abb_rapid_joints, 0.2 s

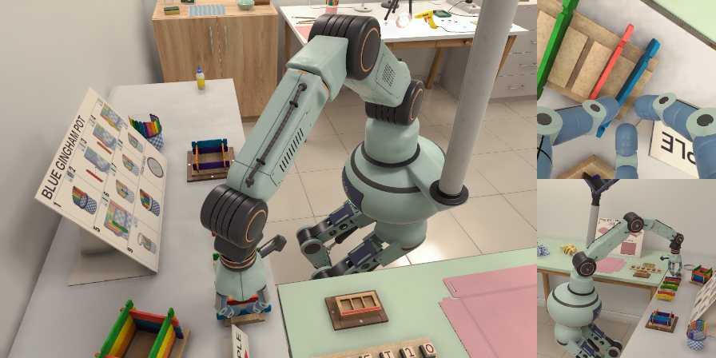R joints -40 40 73 -8 60 -43, 447 382 61, 0 -1 -100, 7 100 -1, 15, tips 0 -15 146, 14 8 147, -14 8 147. Torso joints 191. Base. Camera 481 720 674, -18 -73 -66, -97 23 1
MoveAbsJ [-39.6,39.7,73.2,-8.1,59.6,-42.7], vmax, fine, tool0;
g_MoveTo 15.4;
Set_thumb [0.0,-15.5,146.2];
Set_index [13.8,7.8,146.9];
Set_middle [-13.7,7.8,146.9];
Set_torso [191.3];
Set_base [0.0,0.0,0.0];

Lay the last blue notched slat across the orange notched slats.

MoveAbsJ [-39.6,39.8,73.6,-8.2,58.8,-42.7], vmax, fine, tool0;
g_MoveTo 15.1;
Set_index [13.8,7.7,147.0];
Set_middle [-13.7,7.7,147.0];
Set_base [-0.2,0.0,0.0];
